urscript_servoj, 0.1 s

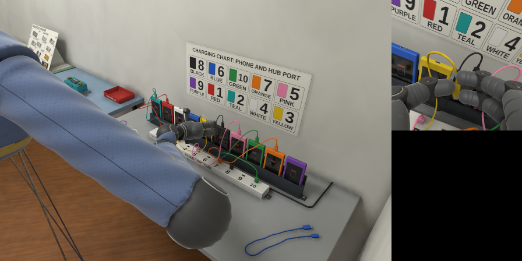R joints 39 60 -84 119 34 -42 128, 772 -252 1027, 92 17 -34, 27 -93 26, 2, tips 0 -14 158, 15 8 161, -15 14 160. Torso joints 914. Base. Camera 35 -951 1661, 58 61 -54, 73 -69 1
servoj([0.6807, 1.0434, -1.4682, 2.0791, 0.5978, -0.7271, 2.2279])
rq_move(251)
set_thumb([0.000, -0.014, 0.158])
set_index([0.015, 0.008, 0.161])
set_middle([-0.015, 0.014, 0.160])
set_torso([0.914])
set_base([0.000, 0.000, 0.0000])

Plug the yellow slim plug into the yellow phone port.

servoj([0.6573, 0.9051, -1.4717, 2.0131, 0.8785, -0.6958, 2.2208])
rq_move(255)
set_thumb([0.000, -0.004, 0.153])
set_index([0.015, -0.001, 0.156])
set_middle([-0.015, 0.005, 0.155])
set_base([0.000, 0.000, 0.0002])
